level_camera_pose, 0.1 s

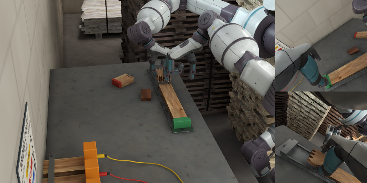R 105 915 1874, 0 100 1, 99 0 15, 33, tips 21 22 153, 21 94 155, 9 56 79. L 152 776 1547, 0 100 0, 99 0 16, 53, tips 21 -8 153, 21 -107 155, 9 -54 93. Base. Camera 985, -1 48 88, 100 2 0
R526729718500600501599500515033t500500500i500500500m500500500 L538694637500600500599500516053t500500500i500500500m500500500 B500500500

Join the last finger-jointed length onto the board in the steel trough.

R526734719500600501599500516018t502524496i503476496 Lt500501500i500501500
